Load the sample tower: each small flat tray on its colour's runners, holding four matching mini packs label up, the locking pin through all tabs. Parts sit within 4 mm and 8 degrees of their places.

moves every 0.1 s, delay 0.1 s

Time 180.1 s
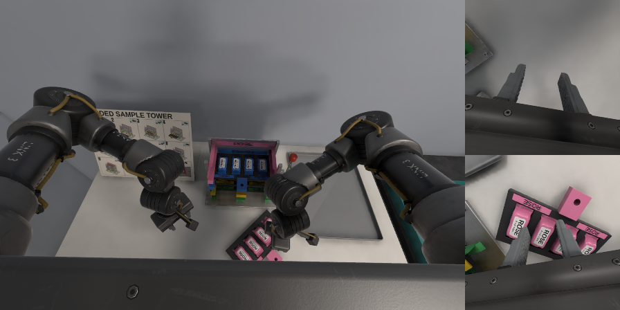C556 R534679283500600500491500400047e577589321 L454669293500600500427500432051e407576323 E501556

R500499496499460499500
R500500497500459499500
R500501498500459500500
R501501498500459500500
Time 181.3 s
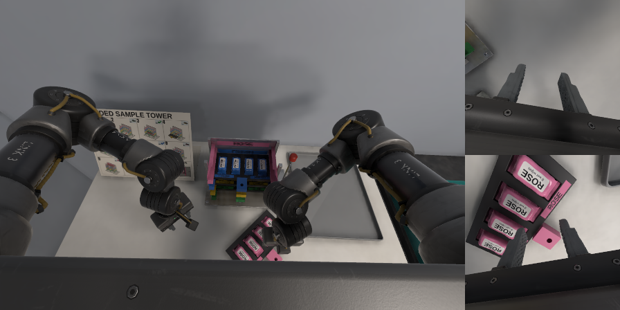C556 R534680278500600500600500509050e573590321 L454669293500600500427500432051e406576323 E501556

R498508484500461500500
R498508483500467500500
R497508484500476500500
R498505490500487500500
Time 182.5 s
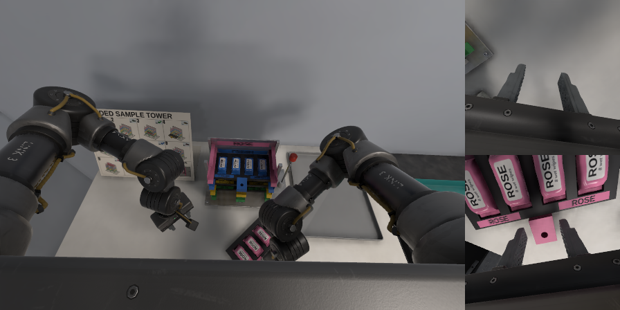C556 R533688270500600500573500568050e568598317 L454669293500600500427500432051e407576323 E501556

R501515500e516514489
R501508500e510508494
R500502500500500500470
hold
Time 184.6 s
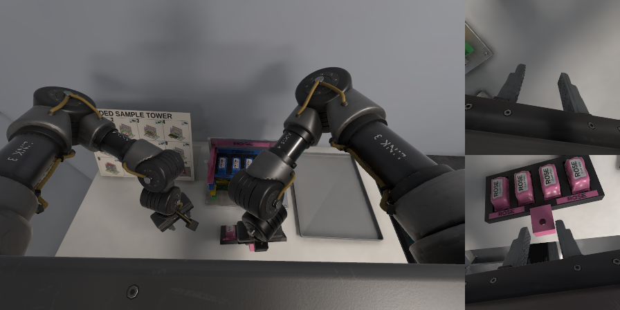C556 R513656277500600496600500503039e545567326 L453669293500600500427500432051e406576323 E501556

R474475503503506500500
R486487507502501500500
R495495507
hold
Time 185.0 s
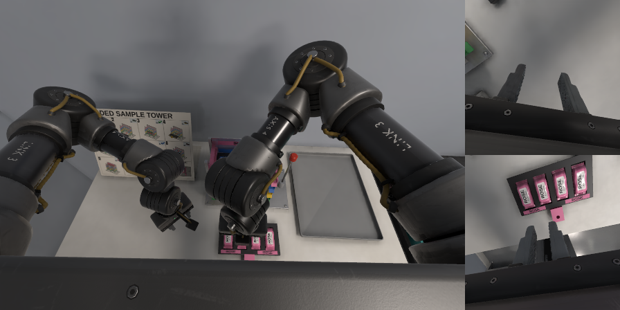C556 R504647279501600500600499495020e535555326 L454669293500600500427500432051e407576324 E501556

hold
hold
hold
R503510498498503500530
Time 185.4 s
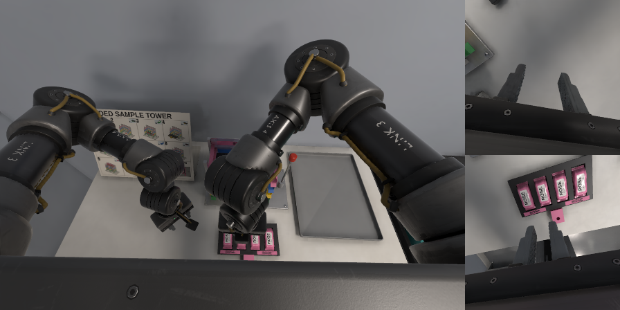C556 R504647280500600499600500495020e535554325 L453669293500600500427500432051e406576323 E501556

R509522498496505501500
R515532499497504501500
R518537500500501500500
R515539493503498500500
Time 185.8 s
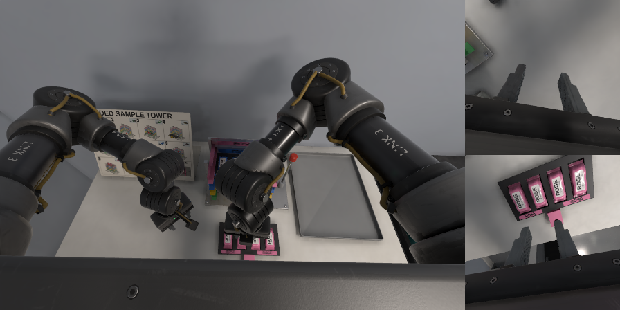C556 R508657279500600496599500490043e541563326 L453669293500600500427500432051e406576323 E501556

R509540484504496500500
R505543476503495500500
R503545473502495500500
R503537477501496500500
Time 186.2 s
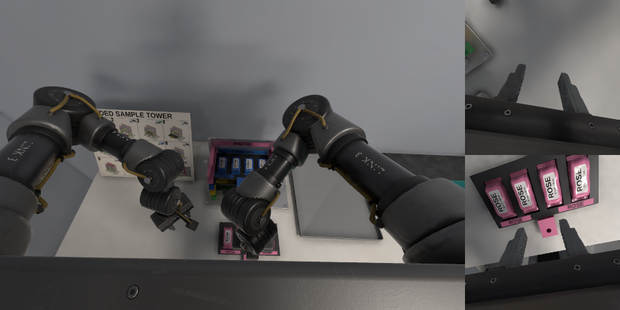C556 R512675272500600500600500495050e541580322 L454669293500600500427500432051e407576324 E501556

R502526484
R501514491500499500500e503517493
hold
hold
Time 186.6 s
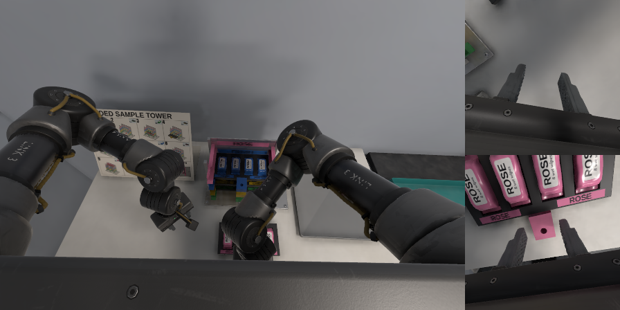C556 R512684266500600500600500499050e540593316 L453669293500600500427500432051e406576323 E501556

hold
R500509500
R500518500499500500500
R500521499e517521492
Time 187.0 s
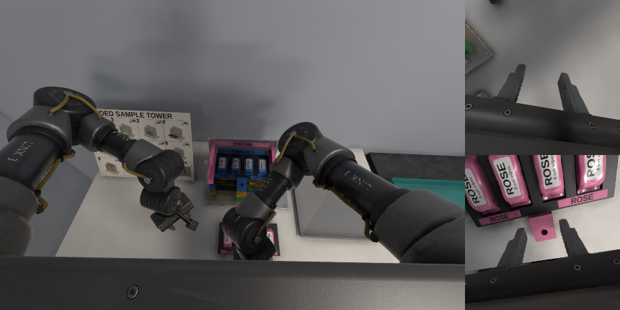C556 R512687266500600500600500499050e541594316 L454669293500600500427500432051e407576323 E501556

R501518500e519522491
R501512500e513516493
hold
hold
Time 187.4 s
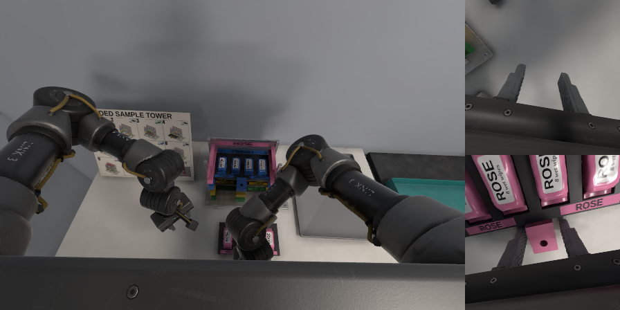C556 R512693266500600499600500499050e547602313 L453669293500600500427500432051e406576323 E501556

hold
R500500500500500500470
hold
hold
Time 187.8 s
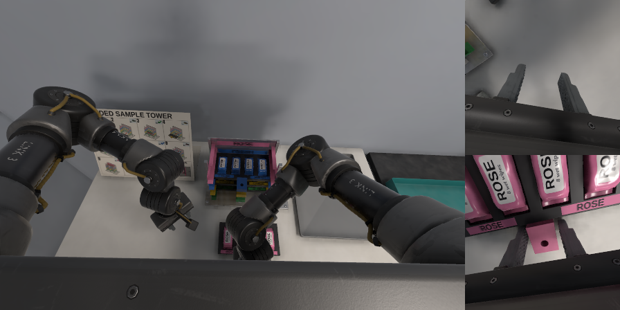C556 R512693266500600499600500499039e547602313 L454669293500600500427500432051e407576323 E501556

hold
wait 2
R500496499
R500489499
R499481502
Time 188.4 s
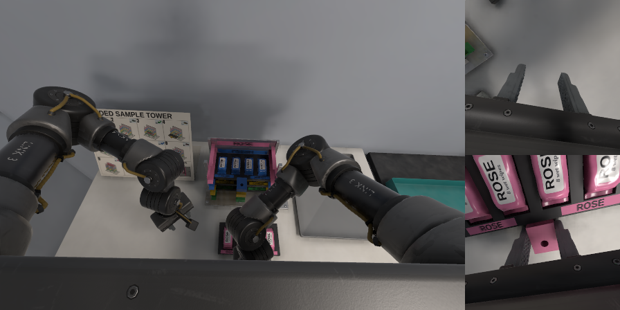C556 R512693266500600499600500499036e547602313 L453669293500600500427500432051e406576323 E501556

R498475505
R495466510501500500500
R492457516e479452519
R489451521501501500500e479441521
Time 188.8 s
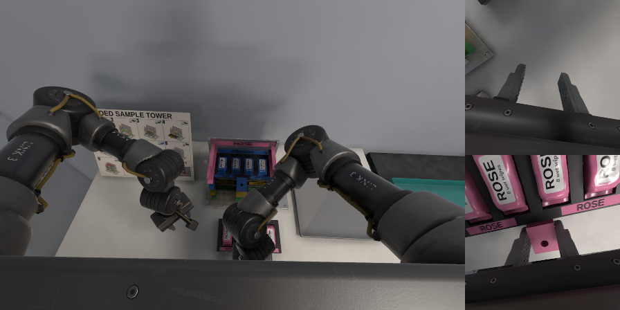C556 R511683268500600499600500498036e544595317 L453669293500600500427500432051e406576323 E501556

R488447523e486440519
R489448523500501500500e492438515
R490448523500501500500e493433511
R491455520e496442506
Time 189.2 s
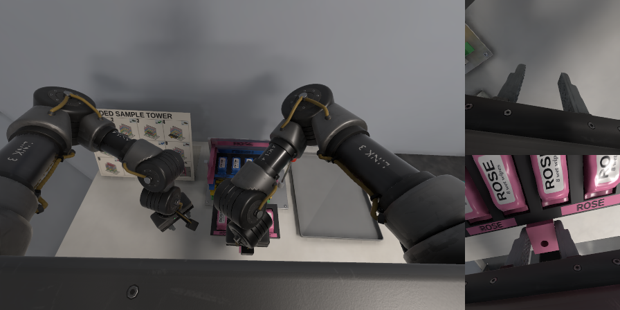C556 R507662277500600499600500497036e539571324 L454669293500600500427500432051e407576323 E501556

R493466514501501500500
R496479508
R498490504
hold
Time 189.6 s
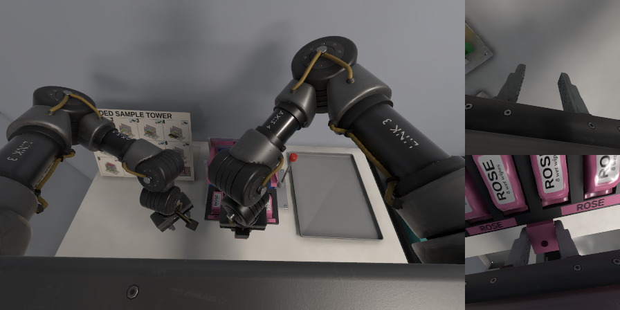C556 R504647283500600499600500495036e538553326 L454668293500600500427500432051e407576323 E501556

hold
hold
R501501508
R502501518502500500500
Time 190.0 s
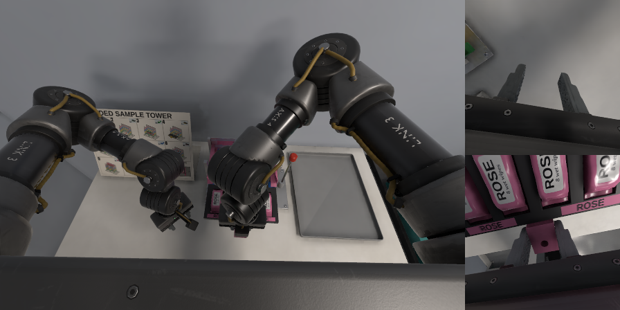C556 R503647283500600499600500495036e538552326 L453668293500600500427500432051e406576323 E501556

R502501525
R502500530502500500500
R502499533
R502499535
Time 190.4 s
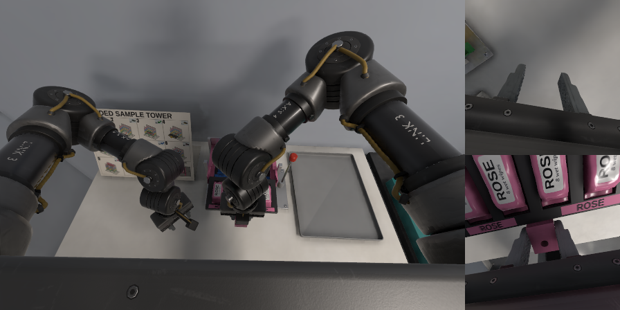C556 R504648292500600500600500496036e545552328 L453668293500600500427500432051e406576323 E501556

R502499538
R502499539e517492502
R502498541
R502499539
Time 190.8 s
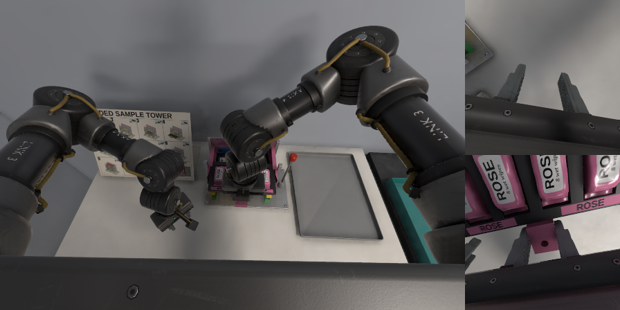C556 R505648308500600500600500496036e554550329 L453668293500600500427500432051e406576323 E501556

R501499531
R501499522
R501499515
R501500512
